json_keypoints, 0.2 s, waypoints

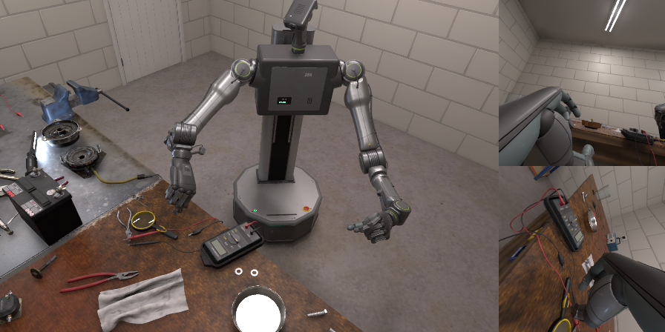R 764 -519 971, 24 -51 -83, 88 48 -4, 16, tips 18 32 148, 18 79 149, 8 52 88, -12 48 79, -25 46 71. L 837 99 908, 17 -95 -25, -68 7 -73, 38, tips 18 -17 138, 17 -95 139, 8 -52 88, -12 -48 78, -26 -47 71. Camera 1544 -342 1843, -74 7 -66, 6 100 4
{"right": {"points": [735.0, -458.3, 1070.6, 748.3, -527.9, 972.2, 779.4, -510.8, 970.7], "thumb": [18.2, 32.0, 148.3], "index": [18.4, 79.3, 149.5], "middle": [7.5, 51.5, 88.3], "ring": [-11.7, 47.6, 78.6], "little": [-25.1, 46.3, 71.1]}, "left": {"points": [816.3, 212.8, 938.7, 817.1, 100.8, 886.9, 856.6, 96.5, 929.6], "thumb": [17.6, -17.2, 138.0], "index": [17.5, -94.9, 138.9], "middle": [7.8, -51.8, 88.3], "ring": [-11.6, -47.8, 78.4], "little": [-25.5, -46.7, 71.2]}}

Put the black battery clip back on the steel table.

{"right": {"points": [774.0, -408.9, 1061.7, 784.5, -479.5, 963.7, 817.1, -465.1, 963.3], "thumb": [18.1, 32.0, 148.3], "index": [18.1, 79.5, 149.5], "middle": [7.4, 51.6, 87.9], "ring": [-11.8, 47.7, 77.9], "little": [-25.4, 45.7, 71.1]}, "left": {"points": [816.0, 213.1, 938.9, 816.9, 101.0, 887.2, 856.2, 96.7, 929.6], "thumb": [17.6, -17.1, 137.5], "middle": [7.8, -51.8, 88.4], "ring": [-11.6, -47.0, 77.6], "little": [-25.3, -46.7, 71.3]}}
